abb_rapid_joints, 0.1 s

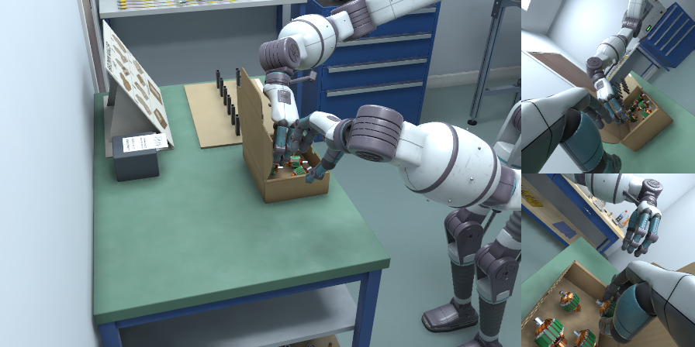R joints 68 30 -63 83 82 -53 -49, 770 10 967, 26 10 -96, 10 99 13, 30, tips 22 36 152, 33 86 154, 8 87 154. L joints 46 25 -9 86 82 -84 -75, 757 185 1050, 34 -35 -87, 1 93 -37, 62, tips 21 -17 153, 34 -99 154, 9 -99 154. Torso joints 553. Base. Camera 1107 1102 1656, -22 -81 -55, -96 26 0
T_ROB_R: MoveAbsJ [67.9,29.8,-62.8,83.2,82.2,-52.9,-49.0], vmax, fine, tool0;
T_ROB_R: g_MoveTo 29.7;
T_ROB_R: Set_thumb [21.9,36.2,152.1];
T_ROB_R: Set_index [33.5,85.9,154.4];
T_ROB_R: Set_middle [8.4,86.8,154.1];
T_ROB_L: MoveAbsJ [45.7,24.8,-9.0,86.3,82.4,-83.6,-74.8], vmax, fine, tool0;
T_ROB_L: g_MoveTo 62.1;
T_ROB_L: Set_thumb [20.8,-16.5,153.0];
T_ROB_L: Set_index [33.7,-99.1,154.5];
T_ROB_L: Set_middle [9.2,-99.0,154.4];
Set_torso [553.0];
Set_base [0.0,0.0,0.0];

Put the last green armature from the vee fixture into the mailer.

T_ROB_R: MoveAbsJ [65.4,28.0,-63.1,80.1,81.5,-50.3,-52.0], vmax, fine, tool0;
T_ROB_R: g_MoveTo 15.3;
T_ROB_R: Set_thumb [24.1,64.1,142.6];
T_ROB_R: Set_index [31.7,71.1,150.8];
T_ROB_R: Set_middle [8.1,72.9,149.6];
T_ROB_L: MoveAbsJ [45.6,24.8,-9.0,86.3,82.4,-83.6,-74.9], vmax, fine, tool0;
T_ROB_L: g_MoveTo 62.3;
T_ROB_L: Set_thumb [20.9,-17.0,153.0];
T_ROB_L: Set_index [33.7,-98.5,154.6];
T_ROB_L: Set_middle [9.1,-98.9,154.3];
